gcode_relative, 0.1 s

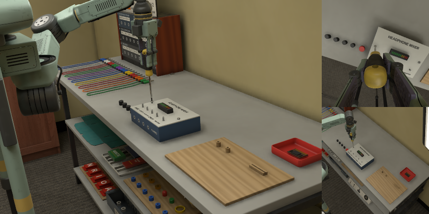R 658 132 227, 0 0 -100, 30 -96 0, 30. Base. Camera -8 -1182 576, 44 83 -34, 86 -50 -8

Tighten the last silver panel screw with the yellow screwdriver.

G91 G1 X0.1 Y1.3 Z0.0 A0.1 B0.0 C-11.8 S19.3
